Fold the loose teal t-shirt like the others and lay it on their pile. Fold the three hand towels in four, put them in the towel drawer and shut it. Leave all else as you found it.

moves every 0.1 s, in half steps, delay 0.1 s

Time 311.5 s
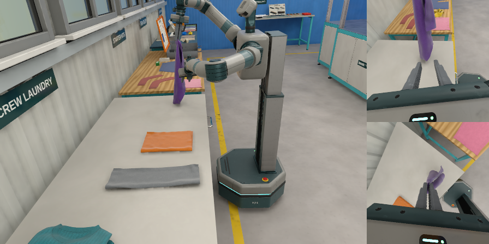C526 R480580752479598496588521543006e539528826 L492639692484563576598500521039e534586562

hold
hold
hold
hold
hold
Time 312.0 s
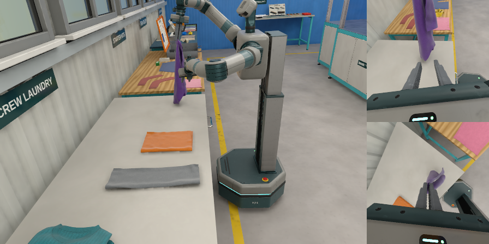C526 R480580752479598496588521543006e539528826 L492639692484563576598500521039e534586562

hold
hold
hold
hold
hold
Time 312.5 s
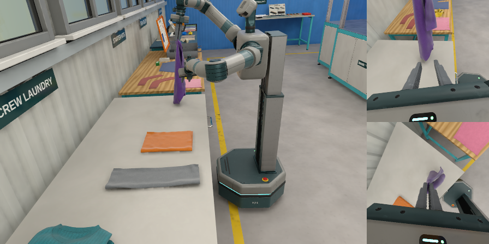C526 R480580752479598496588521543006e539528826 L492639692484563576598500521039e534586562

hold
hold
hold
hold
hold
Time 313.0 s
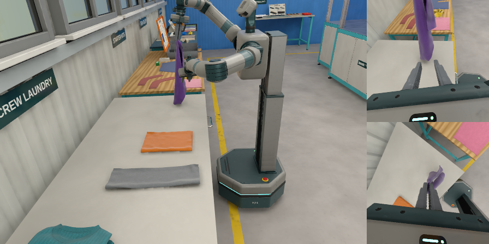C526 R480580752479598496588521544006e539528826 L492639692484563576598500521039e534586562

hold
hold
hold
hold
hold
hold
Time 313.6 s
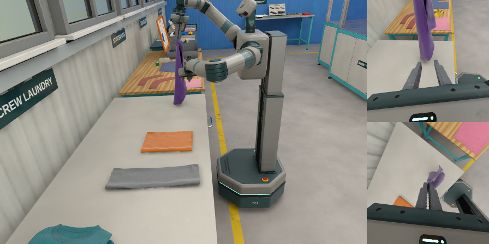C526 R480580752479598496588521543006e539528826 L492639692484563576598500521039e534586562

hold
hold
hold
hold
hold
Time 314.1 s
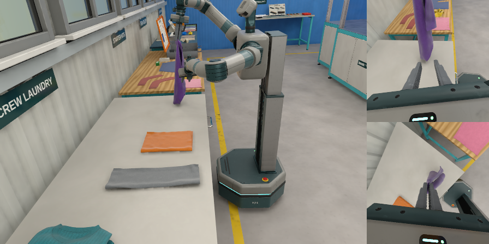C526 R480580752479598496588521543006e539528826 L492639692484563576598500521039e534586562

hold
hold
hold
hold
hold
hold
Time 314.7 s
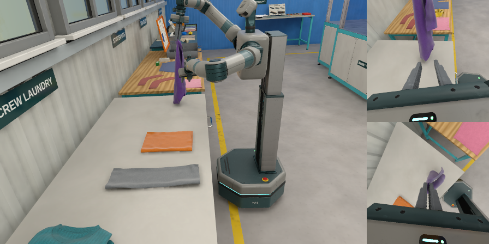C526 R480580752479598496588521543006e539528826 L492639692484563576598500521039e534586562

hold
hold
hold
hold
hold
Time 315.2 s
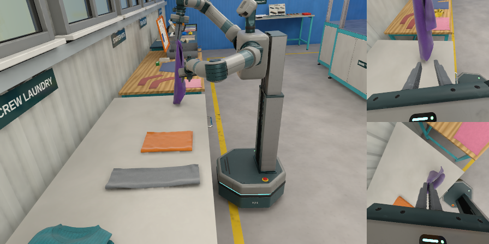C526 R480580752479598496588521543006e539528826 L492639692484563576598500521039e534586562

hold
hold
hold
hold
hold
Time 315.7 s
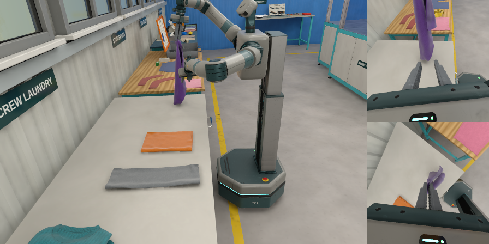C526 R480580752479598496588521543006e539528826 L492639692484563576598500521039e534586562

hold
hold
hold
hold
R502498502500496500500 L503496510502502500500
R502498502502492502500 L503494520506504502500
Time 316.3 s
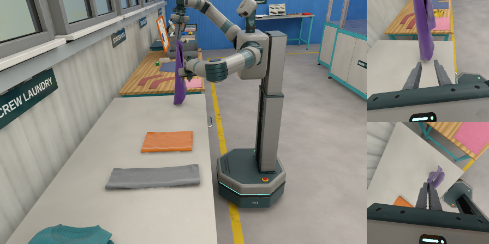C526 R480580752479598496588520544006e539528826 L492639692484563576598500521039e533586562

R502498502502488502500 L504490532510506501500
R502498502502484502500 L505488540512506501500
R502496500504482500500 L506484548514508501500
R502496500504478502500 L508484554516510503497
R502496500506476502500 L509482562520512503500
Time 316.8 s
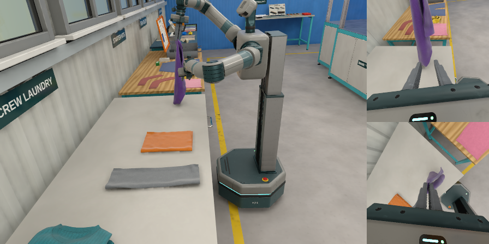C526 R479580752479598496582520554006e538529826 L493637700487556582599499516039e529589566

R504498502506474502500 L507480566522512502500
R504496502506472502500 L507478572524512502500e462530533
R504496502506470502500 L507478572524512502500
R502496502506472502500 L507478570522512502500
R502496502506474502490 L507480564520512503497
